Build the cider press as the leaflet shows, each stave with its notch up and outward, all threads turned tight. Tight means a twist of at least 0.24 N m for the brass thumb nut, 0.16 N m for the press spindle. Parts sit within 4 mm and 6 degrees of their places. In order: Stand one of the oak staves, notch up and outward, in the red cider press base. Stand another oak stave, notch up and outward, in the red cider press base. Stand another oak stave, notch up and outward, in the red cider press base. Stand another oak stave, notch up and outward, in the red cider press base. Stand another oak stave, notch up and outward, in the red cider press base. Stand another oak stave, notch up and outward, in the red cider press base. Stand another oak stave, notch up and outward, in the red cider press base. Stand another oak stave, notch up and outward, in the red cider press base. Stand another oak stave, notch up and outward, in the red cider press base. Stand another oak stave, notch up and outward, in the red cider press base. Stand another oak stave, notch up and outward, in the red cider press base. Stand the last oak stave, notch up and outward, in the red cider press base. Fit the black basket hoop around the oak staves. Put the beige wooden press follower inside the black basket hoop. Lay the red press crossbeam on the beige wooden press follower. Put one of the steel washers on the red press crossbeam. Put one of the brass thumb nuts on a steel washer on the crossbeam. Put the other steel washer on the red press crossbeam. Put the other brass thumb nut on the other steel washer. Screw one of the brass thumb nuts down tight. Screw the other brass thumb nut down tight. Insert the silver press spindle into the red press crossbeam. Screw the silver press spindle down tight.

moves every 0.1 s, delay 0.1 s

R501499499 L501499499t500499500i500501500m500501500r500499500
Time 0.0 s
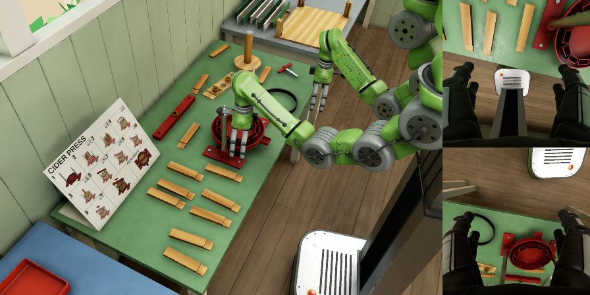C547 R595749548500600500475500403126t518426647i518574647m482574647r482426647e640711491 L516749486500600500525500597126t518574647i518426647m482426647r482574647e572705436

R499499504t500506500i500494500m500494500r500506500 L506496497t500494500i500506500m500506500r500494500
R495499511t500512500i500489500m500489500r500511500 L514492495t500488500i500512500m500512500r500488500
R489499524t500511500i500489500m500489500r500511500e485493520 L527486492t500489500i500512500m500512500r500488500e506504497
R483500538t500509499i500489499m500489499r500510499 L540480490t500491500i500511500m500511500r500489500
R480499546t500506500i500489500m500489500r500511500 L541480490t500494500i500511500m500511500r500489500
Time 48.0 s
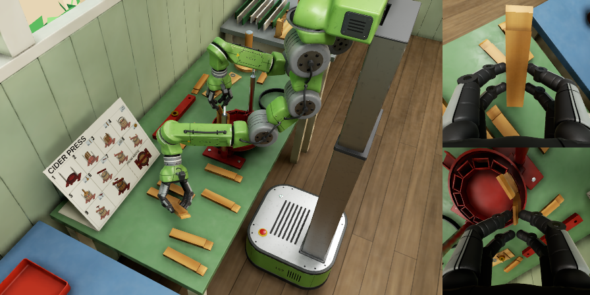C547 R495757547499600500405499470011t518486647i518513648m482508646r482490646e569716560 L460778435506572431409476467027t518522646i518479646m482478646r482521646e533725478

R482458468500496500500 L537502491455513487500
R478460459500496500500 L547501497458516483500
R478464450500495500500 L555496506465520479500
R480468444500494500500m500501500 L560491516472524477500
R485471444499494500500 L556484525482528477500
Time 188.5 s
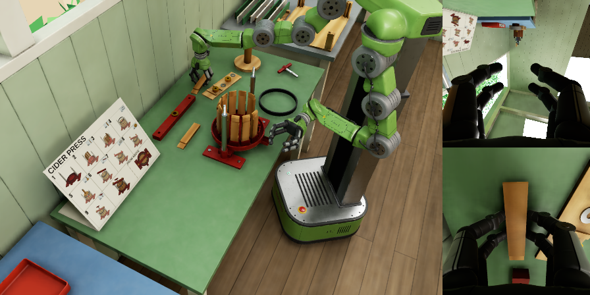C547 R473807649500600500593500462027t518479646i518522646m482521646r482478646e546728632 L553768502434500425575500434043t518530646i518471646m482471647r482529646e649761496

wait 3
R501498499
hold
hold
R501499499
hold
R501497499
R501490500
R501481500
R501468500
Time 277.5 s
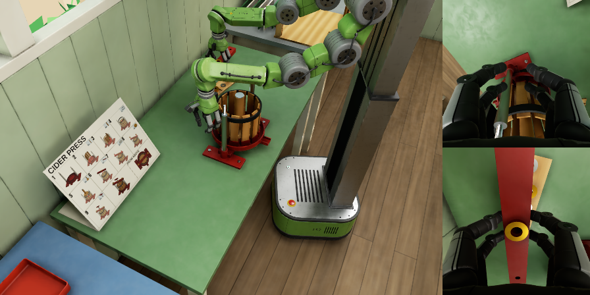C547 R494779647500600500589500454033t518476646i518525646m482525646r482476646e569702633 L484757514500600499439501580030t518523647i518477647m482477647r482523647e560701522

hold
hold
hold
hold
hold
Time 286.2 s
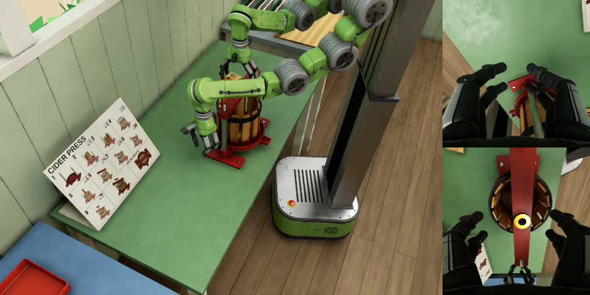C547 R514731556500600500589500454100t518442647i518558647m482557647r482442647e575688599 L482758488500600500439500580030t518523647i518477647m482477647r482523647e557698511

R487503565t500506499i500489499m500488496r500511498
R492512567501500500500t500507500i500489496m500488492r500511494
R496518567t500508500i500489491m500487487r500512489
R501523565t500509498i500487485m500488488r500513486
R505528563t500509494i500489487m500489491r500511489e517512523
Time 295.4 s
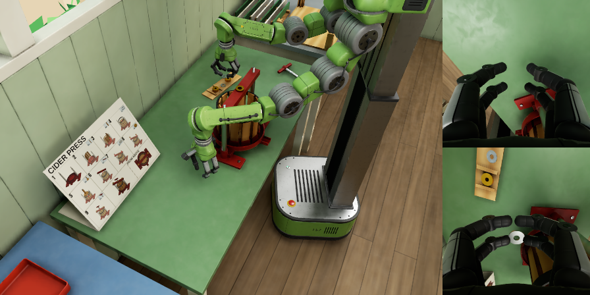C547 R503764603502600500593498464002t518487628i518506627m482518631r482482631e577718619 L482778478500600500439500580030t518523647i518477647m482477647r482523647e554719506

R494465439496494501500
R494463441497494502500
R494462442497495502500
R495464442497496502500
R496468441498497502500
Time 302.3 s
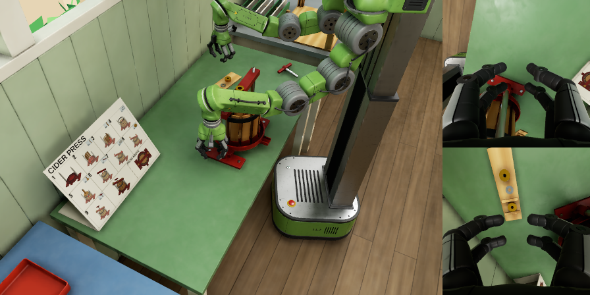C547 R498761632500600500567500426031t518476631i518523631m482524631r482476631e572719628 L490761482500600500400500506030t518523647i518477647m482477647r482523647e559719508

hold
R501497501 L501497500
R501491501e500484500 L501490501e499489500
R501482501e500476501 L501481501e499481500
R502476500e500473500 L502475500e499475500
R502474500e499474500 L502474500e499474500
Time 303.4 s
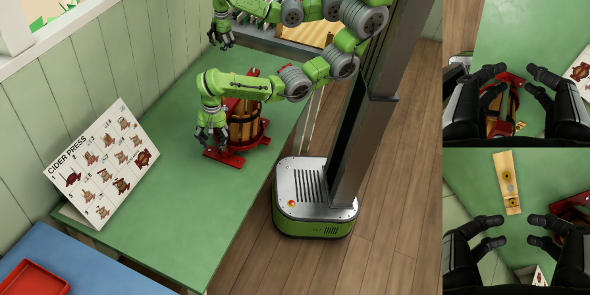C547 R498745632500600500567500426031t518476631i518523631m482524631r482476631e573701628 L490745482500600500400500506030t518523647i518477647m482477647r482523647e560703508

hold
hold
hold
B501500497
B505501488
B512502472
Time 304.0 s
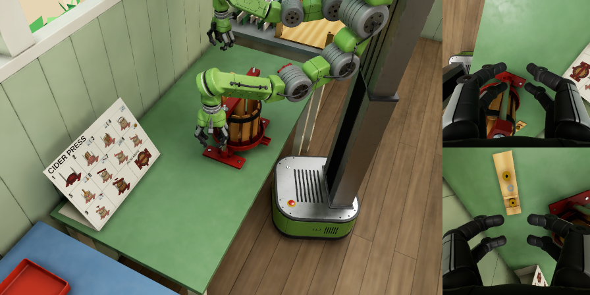C547 R498745632500600500567500425031t518476631i518523631m482524631r482476631e573701628 L489745482500600500400500506030t518523647i518477647m482477647r482523647e559703508

B518503456
B524504443
B528505435
B530505431
B529504432
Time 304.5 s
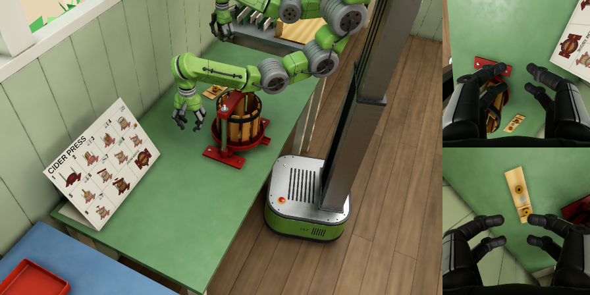C547 R499745653500600500553500415031t518476631i518523631m482524631r482476631e572701636 L465745507500600501403500523030t518523647i518477647m482477647r482523647e538703521

B526503436
B523503445
B518503457
B511502472
B504501488
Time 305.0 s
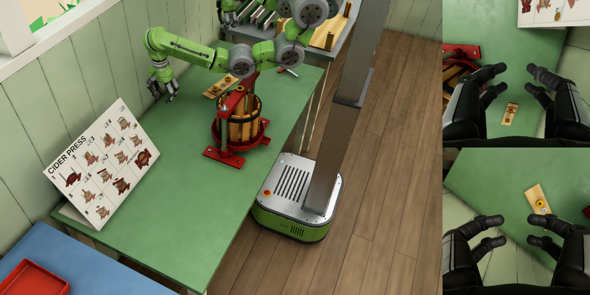C547 R506745680500600500533500406031t518476631i518523631m482524631r482476631e574701647 L441745545500600500410500544030t518523647i518477647m482477647r482523647e516703542

hold
hold
hold
hold
hold
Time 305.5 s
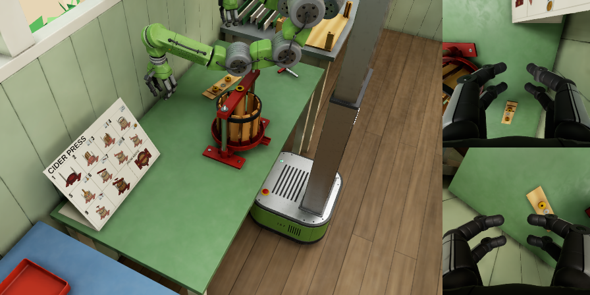C547 R507745681500600500531500405031t518476631i518523631m482524631r482476631e574701648 L440745548500600501411500545030t518523647i518477647m482477647r482523647e514703544

hold
hold
hold
hold
R494499504 L506493507t500501500i500498500m500498500r500502500
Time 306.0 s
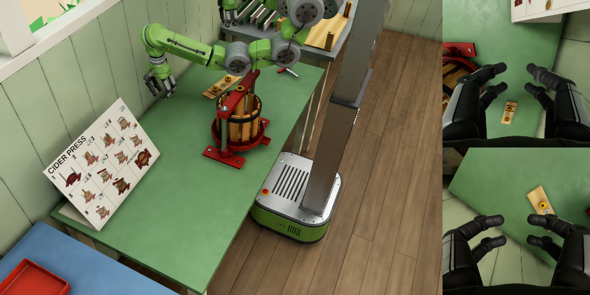C547 R507745682500600500531500405031t518476631i518523631m482524631r482476631e574701648 L439745548500600500411500546030t518523647i518477647m482477647r482523647e514703544

R483500509 L511487516
R471500516 L519479529i500499500
R463500520 L527473540
R468499518 L533476549500499500500
R479498512 L537483554
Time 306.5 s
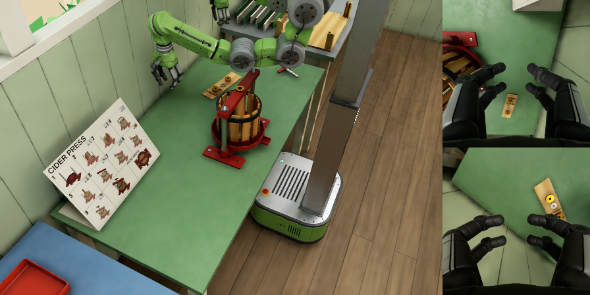C547 R495745688501600499531499405031t518476631i518523631m482524631r482476631e563697654 L446737560499600500411499546032t518524647i518476647m482476647r482525647e519700548

R491498505 L541490557
L542496558
L542499559500499499500
L541500560
L540500560
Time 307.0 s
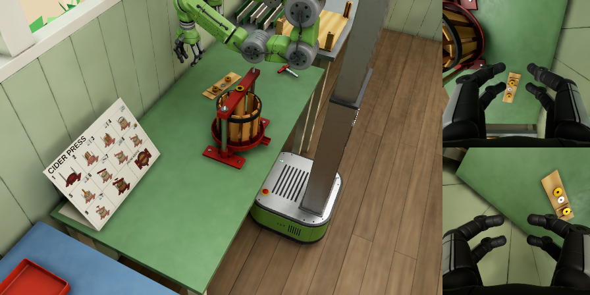C547 R489745691501600500531500405031t518476631i518523631m482524631r482476631e557694656 L467732590499600500410499544032t518524647i518476647m482475647r482525647e532698558

L540500560
L540500560501499499500
L540501558
L538507553
L533516547
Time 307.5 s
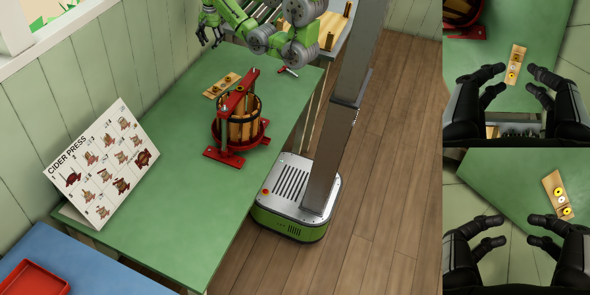C547 R489745691500600500531500405031t518476631i518523631m482524631r482476631e557694656 L488733622500600499410500543032t518524647i518476647m482475647r482525647e538698570

L525534536501499500500
L518550526
R500499499 L514561519
L512565516
L511567515502499500500
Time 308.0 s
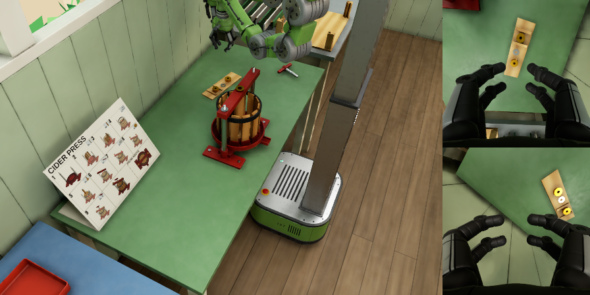C547 R489745691500600500531500405031t518476631i518523631m482524631r482476631e557694656 L500753641500600499409500542032t518524647i518476647m482475647r482525647e541712579

L511566515
L511564514
L510559513
L508546510
L505529506
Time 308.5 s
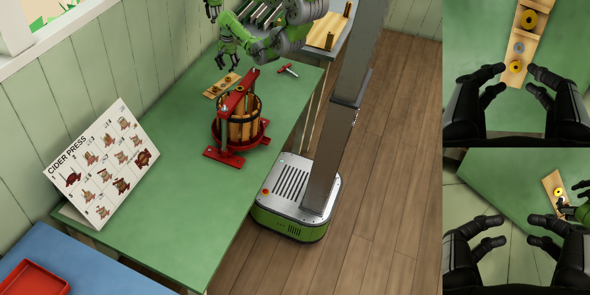C547 R489745691500600500531500405031t518476631i518523631m482524631r482476631e557694656 L506788649500600499409501542032t518524647i518476647m482475647r482525647e543719582

L502514502501499500500
Le498487503
Le499488501
Le499488501
Le498488501
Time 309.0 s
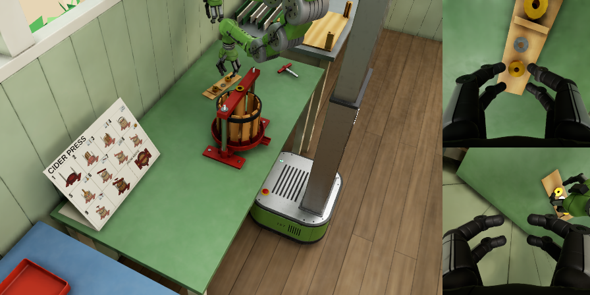C547 R489745691500600500531500405031t518476631i518523631m482524631r482476631e557694656 L507796651500600500409501541032t518524647i518476647m482475647r482525647e543718584

hold
L500500498
R500499498 L499500497
hold
hold
hold
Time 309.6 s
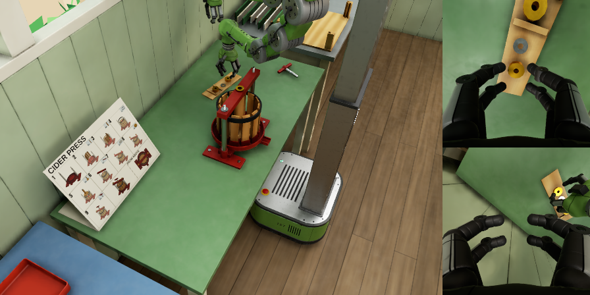C547 R489745691500600500531500405031t518476631i518523631m482524631r482476631e557694656 L507796651500600500409500541032t518524647i518476647m482475647r482525647e543719584

L501505499
L501511500
L501516500501500501500
L500517500t500496500i500504500m500503500r500496500
L501514499t500494500i500509500m500509500r500491500
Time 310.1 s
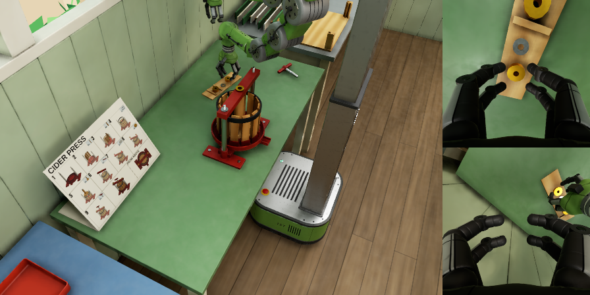C547 R489745691500600500531500405031t518476631i518523631m482524631r482476631e557694656 L507800651500600500409500541032t518524647i518476647m482475647r482525647e542718585

L500507499t500494500i500506500m500511500r500494500
Lt500494500i500506500m500506500r500494500
L501500498t500498499i500503499m500502499r500497499
Lt500490496i500515495m500513495r500485495
Lt500497500i500503500m500502500r500497500
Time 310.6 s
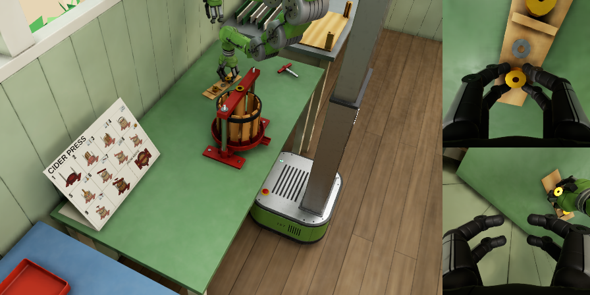C547 R489745691500600500531500405031t518476631i518523631m482524631r482476631e557694656 L507805651500600500409499541016t518516647i518484647m482484647r482517647e542717586

Lt500492497i500511496m500511496r500489496
Lt500484492i500523488m500523488r500477488
Lt500479489i500530483m500530483r500470483
Lt500485493i500523488m500523488r500477488
Lt499487494i500521490m500520490r500480490
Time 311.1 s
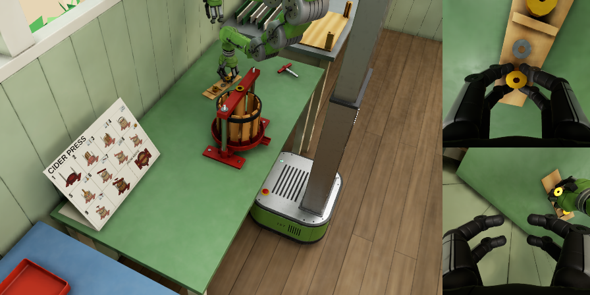C547 R489745691500600500531500405031t518476631i518523631m482524631r482476631e557694656 L507805651500600500409499541006t519511645i518489645m482490645r482511645e542718586

Lt499488495i500519491m500518491r500481491
L501498499t499489495i500518492m500517492r500482492
Li500517492m500516492r500483492
Lt499490496i500515493m500514494r500484493
Lt499491496i500514493m500513494r500485493
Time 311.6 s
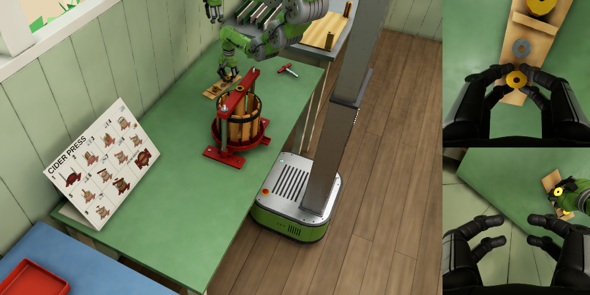C547 R489745691500600500531500405031t518476631i518523631m482524631r482476631e557694656 L507805651500600501409499541006t519512645i518489645m482490645r482511645e542718586

Li500514494r500486494
Lt499492496i500513494m500512494r500487494
L501495498i500512495m500511495r500488495
L501490498t500492497
L496482498t500491496i500514494m500514494r500486494
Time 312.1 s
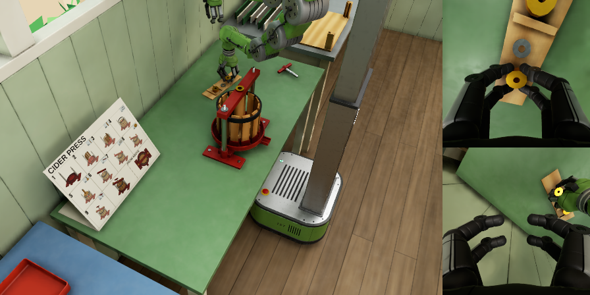C547 R489745691500600500531500405031t518476631i518523631m482524631r482476631e557694656 L507804651500600500409499541007t519512645i518489645m482489645r482511645e542718586

L488473498t500490496i500516493m500516493r500484493
R502503495 L475468495i500515493m500515494
R503510490500499500500 L461467493m500514494r500485493
R506520481 L451469491t499491496i500514494m500513494r500486494
R510532471500498500500 L445469490t499492496i500513494m500512494r500487494
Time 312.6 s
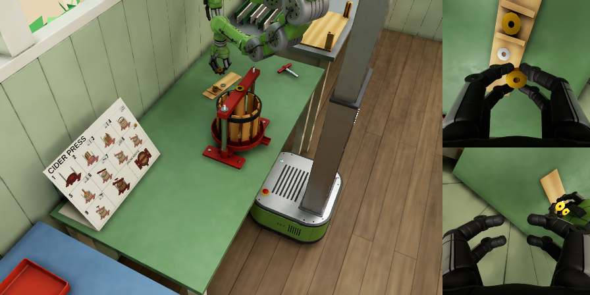C547 R490748688500600500532500405031t518476631i518523631m482524631r482476631e558696655 L494789649500600501409499541007t519512645i518489645m482489645r482511645e538716584

R513541463500497500500 L446469487t499492497i500512495m500512495r500488495
R514545460500497500500 L450469483
R514546459500497500500 L460470473t499491496i501513494m501513494r501487494
R514547459500497500500 L472470462
R514547459500497501500 L482471453t499492497i501512495m501511495r501488495
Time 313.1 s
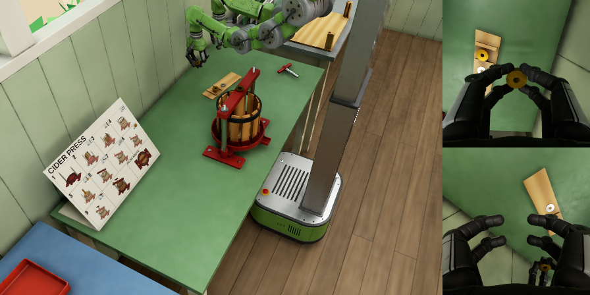C547 R496772669501600500537500407031t518476631i518523631m482524631r482476631e568710645 L468773639500600501409499541007t519512645i518489645m482489645r482512645e524707585

R515547458500496501500 L487471447
R515545460500497501500 L490472446499500500500t500493497i501511495
R513543462500497500500 L492473448i501511495r501489495
R511537469500497500500 L493477457i501510496m501510496r501490496
R508526478 L495484470t499494497i501510496m501509496r501490496
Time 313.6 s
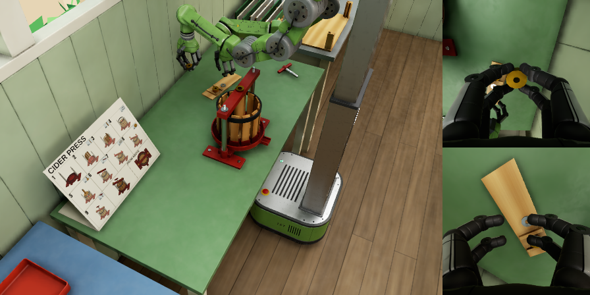C547 R503796648501600500542500409031t518476631i518523631m482524631r482476631e578721635 L461758612499600501409499541007t519512646i518489645m482489645r482512645e524712570

R505514488 L497491483
R502505496 Lt499493497i501510495m501510496r501489495
Lt500491496i501513494m501512495r501487494
L502499500t500490496i501515493m501515494r501485493
Lt500489496i501516493m501516493r501484493
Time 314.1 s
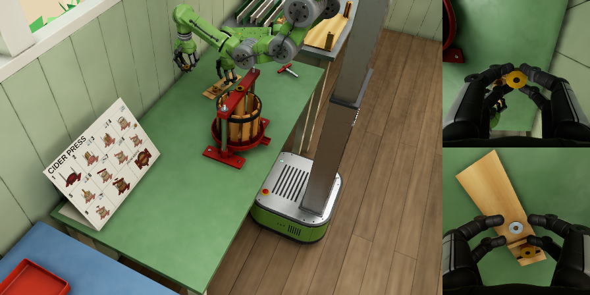C547 R505802643500600500543500410031t518476631i518523631m482524631r482476631e580723633 L460755606500600501409499541007t519512645i518489645m482489645r482511645e524712567

Lt499489495i501516492r501484492
Lt499490495m501515493
L502499500t499492496i501513494m501513494r501486494
R501499500 Li501512495m501512495r501488495
Lt499491496i501514494m501513494r501486494
L501499500t499490496i501515493m501515493r501484493
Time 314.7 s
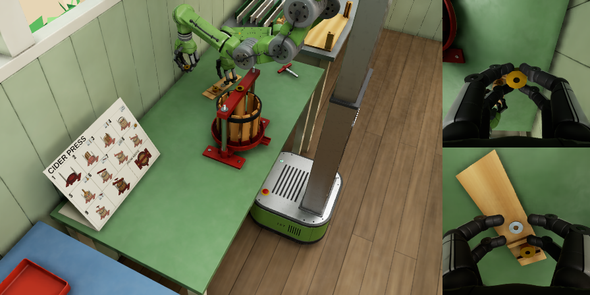C547 R505802643500600500543500410031t518476631i518523631m482524631r482476631e580723633 L460756606500600500409500541007t519512645i518489645m482489645r482512645e524712567

R501499500 Li501515493m501515493r501484493
R501500500 L501499500i501515493m501515493r501484493
R501504500 Li501515493m501514493r501485493
R501510500500499501500 Li501514494m501514494r501485494
R501514501 Lt499491496i501514494m501513494r501486494
R502515501 Li501513494m501513494r501486494
R502510500 Li501513494m501512495r501486494
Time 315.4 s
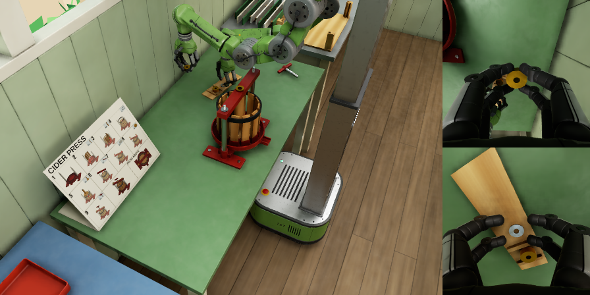C547 R505806644500600500544500410031t518476631i518523631m482524631r482476631e579724634 L460756606500600500409500541007t519512645i518489645m482489645r482512645e524712567

R501505500t500505500i500497500m500497500r500503500 Li501513494m501512495r501487494
Rt500507500i500491500m500491500r500508500 Li501513495m501512495r501487494
R501501500i500495500m500489500r500510500
Ri500495500m500495500r500505500
Ri500495500r500501500
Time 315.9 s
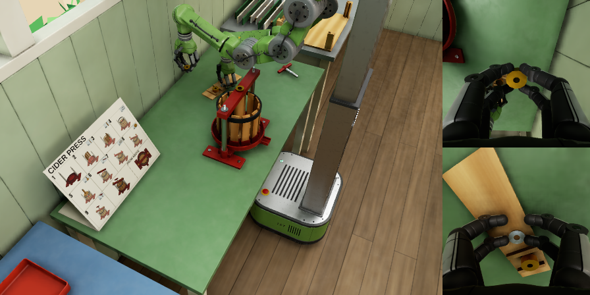C547 R505809644500600500544500410019t518482631i518518631m482518631r482482631e579724634 L460756606500600500409500541007t519512645i518489645m482489645r482511645e524712567

Rt500502500m500499499
Rt500503500 Lt499492497i501512495m501512495r501488495
Rt500499499i500499499m500498499r500502499 Li501512495m501511495r501488495
Rt500500499i500497498m500494498r500505498 Li501512495m501511495r501488495
Rt500502498i500494496m500491496r500509496 Lt499493497i501511495m501511495r501489495
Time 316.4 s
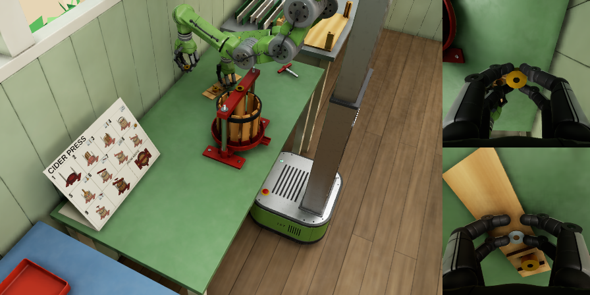C547 R505809644499600500544500410013t518484630i518513630m482518631r482482631e579724634 L460756606500600500409500541007t518512646i518489645m482489645r482511645e524712567

Rt500504498i500493496m500490495r500510495 Li501510496m501510496r501490496
Li501510496m501509496r501490496
Lt500494497i501510496m501509496r501490496
R501498499i500499500 Li501510496m501509496r501490496
R501495499 Li501510496m501510496r501490496
R501490500 Lt499492497i501512495m501512495r501488495
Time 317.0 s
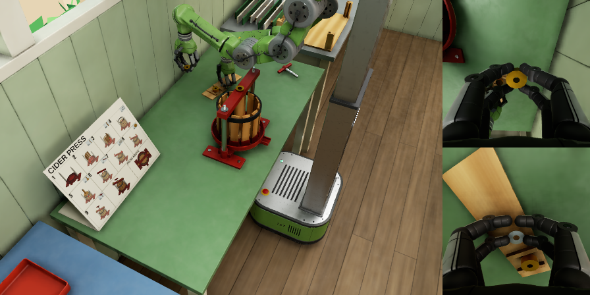C547 R505809644500600500544500410002t518488628i518506626m482517631r482482631e579724634 L460756606500600500409500541007t519512645i518489646m482489645r482512645e524712567

R501487500 Lt499490495i501515493m501515493r501485493
R500485500 Li501516493m501515493r501484493
R501483500 Li501515493m501515494r501485493
R500477500 Lt499489495i501516492m501516492r501484492
R500471500 Lt499488495i501518491m501518491r501482491
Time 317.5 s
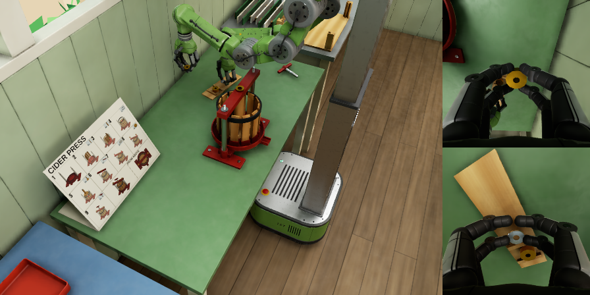C547 R505802644499600500544500410002t518488628i518506627m482517631r482482631e580724633 L460756606500600500409500541007t519512645i518489645m482489645r482511645e524712567

R501472500 Li501519491m501519491r501481491
R501478500 Lt499487494i501519490m501519490r501481490
R501488500 Li501519491m501519491r501481491
R501496499 Lt499488494i501518491m501518491r501482491
Li501518492m501517492r501482492
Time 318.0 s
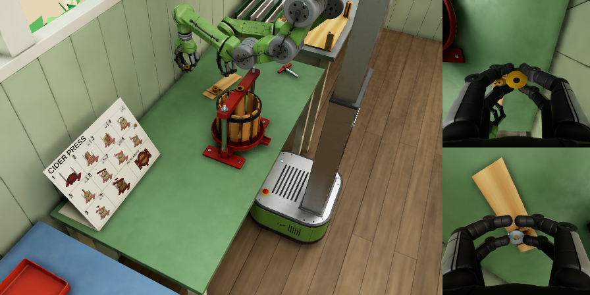C547 R505791644499600500544500410002t518488628i518506627m482517631r482482631e582722633 L460756606500600500409500541006t519512645i518489645m482490645r482511645e524712567

Lt499488495i501517492m501517492r501482492
Li501518492m501517492r501482492
R501499500 Li501518491m501518492r501482491 B499500500
Li501518491m501517492r501482491 B491497500
Lt499489495i501516492m501516493r501483492 B477492500
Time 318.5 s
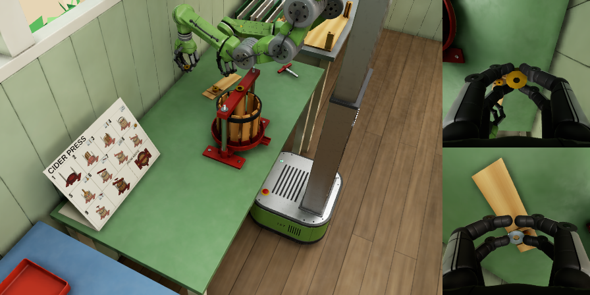C547 R505791644500600500544500410002t518488628i518506627m482517631r482482631e582722633 L460756606500600500409500541006t519512645i518489645m482490645r482511645e524712567

Lt499490495i501515493m501515493r501485493 B463488499
Li501515493m501514493r501485493 B453485499
Lt499490496i501514494m501514494r501486494 B449484499
Li501515493m501515493r501485493 B453485500
Lt499489495i501516492m501516493r501484492 B464488500
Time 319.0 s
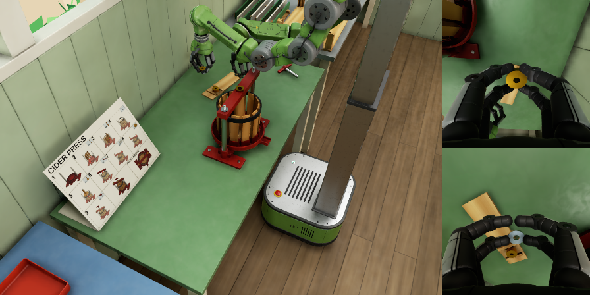C547 R526790641499600500544500410002t518488628i518506627m482517631r482482631e603722630 L481755603499600500409499541006t519512645i518489645m482489645r482511645e545712563

Li501516493m501515493r501484493 B480493500
Lt499490496i501514494m501514494r501486494
Lt499491496i501514494m501514494r501486494
Li501514494m501513494r501486494
Li501513494m501513494r501487494
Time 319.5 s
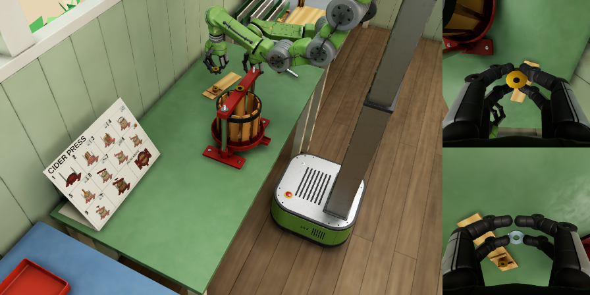C547 R536791639499600500544500410002t518488628i518506627m482517631r482482631e612722629 L491756602500600500409500541007t519512645i518489645m482489645r482511645e555711562

Li501513494m501513495r501487494
Li501513494m501512495r501487494
Li501513494m501512495r501487494
Li501513494m501513494r501487494
Lt499492496i501513494m501513494r501487494
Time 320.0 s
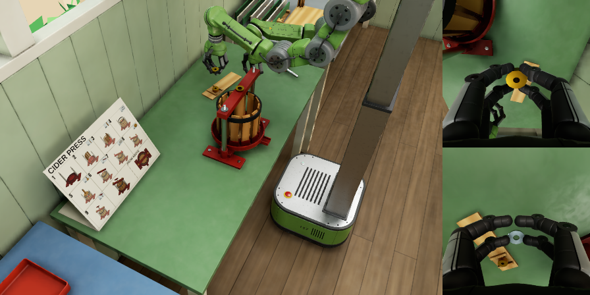C547 R537790639499600500544501410002t518488628i518506627m482517631r482482631e613722628 L492755601499600500409499541007t518512645i518489645m482489645r482511645e555712562

Li501513494m501512494r501488494
Li501513494m501512494r501487494
Lt499490495i501515493m501514493r501485493
Lt499487494i501518491m501518492r501481491
Lt499485493i501521489m501520490r501479489
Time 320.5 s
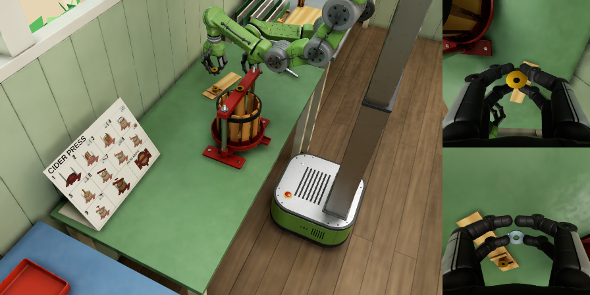C547 R536791639500600500544500410002t518488628i518506627m482517631r482482631e613722628 L491756601500600500409500541007t518512645i518489645m482489645r482511645e555712562

Li501522489m501521490r501478489
R500494496500499500500 L497500494i501521489m501521490r501479489
R501485490501498500500 L493499485i501520489m501520490r501480490
R501470480501496500500 L486499469t499486494i501520490m501520491r501480491
R502456470501494500500 L479499454t499487494i501519491m501519491r501481491
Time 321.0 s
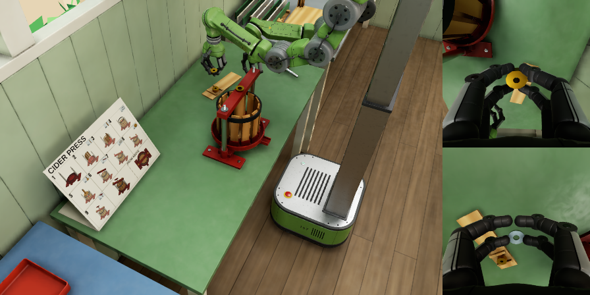C547 R536788637499600501545501411002t518488628i518506627m482517631r482482631e613722628 L489756599500600500409500541006t518511645i518489645m482490645r482511645e555712561

R502447462500495500500 L475499444i501519491m501519491r501481491
R502446457497497500500 L472500441t499488494i501518491m501518491r501482491
R501446454495498500500 L470500440i501517492m501517492r501483492
R501447452495499500500 L470499441t499489495i501517492m501516493r501483492
R500448452495500499500 L472499442499500500500i501517492m501516493r501483492
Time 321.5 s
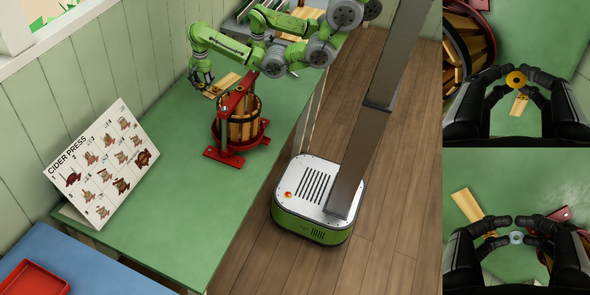C547 R536761617498600498551500414002t518488628i518506627m482517631r482482631e613715623 L475756570500600501409500541006t518512645i518489645m482489645r482511645e548710550

R498449451e485469485 L474499445i501516492m501516493r501483492e488494489
R498456452499503500500 L479498456i501516492m501516492r501484492e482490483
R499467454501506500500 L486498470i501516493m501516493r501484493
R500480462503507499500 L494498485i501516493m501516493r501484493
R501490472503506499500 L500499495i501516493m501516493r501484493
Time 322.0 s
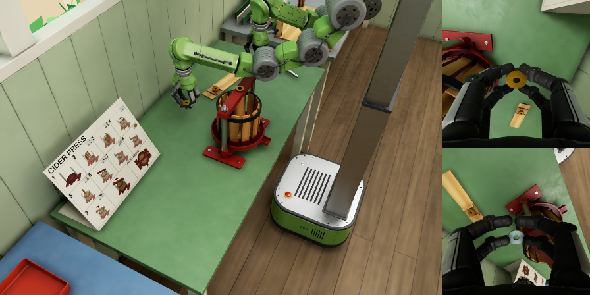C547 R535738591498600496547497412002t518488628i518506627m482517631r482482631e606702614 L462756544501600501409500541006t518512645i518489645m482489645r482511645e538705540

R502496482502505499500 Li501516492m501516492r501484492
R502500489501504499500 Li501516493m501515493r501484493
R502500494 L501498502i501516493m501515493r501485493
R502500499500501500500 Li501516493m501515493r501485493
Li501516492m501515493r501485493
